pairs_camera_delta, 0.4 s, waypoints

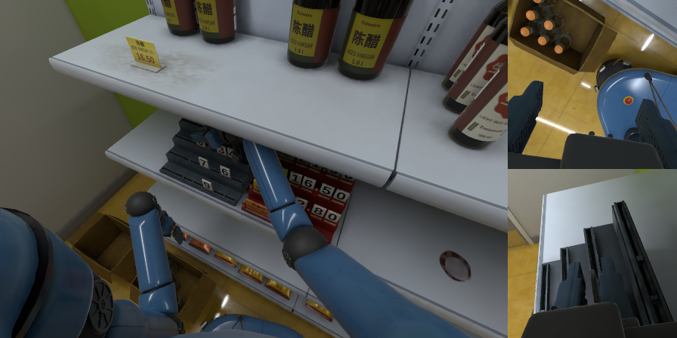R -180 -111 740, -77 -4 64, 49 -68 55, 19. L -306 240 799, 0 63 78, 99 11 -10, 94. Base. Head 13 51. Camera 1556, 0 -63 -77

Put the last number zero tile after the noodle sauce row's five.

R: position x=+0 y=+0 z=+0 grip=-19 | L: position x=+0 y=+0 z=+0 | base forward=+0 left=+0 turn_left=+0.0
